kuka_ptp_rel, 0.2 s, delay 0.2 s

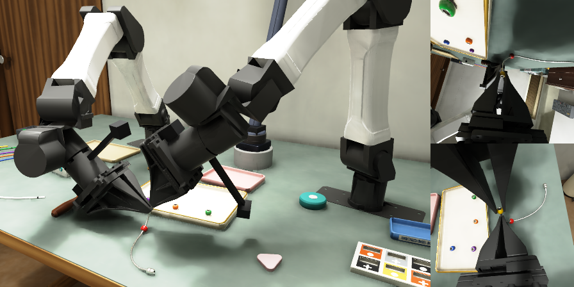R joints 26 38 92 45 45 103, 386 25 41, -24 67 -71, 96 28 -7, 2. L joints 26 7 126 3 53 -26, 380 50 58, 24 -78 -57, 93 35 -8, 11. Camera 739 446 319, -76 -58 -29, -61 79 0

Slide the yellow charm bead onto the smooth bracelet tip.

R: GRIP(0.0)
L: GRIP(16.3)
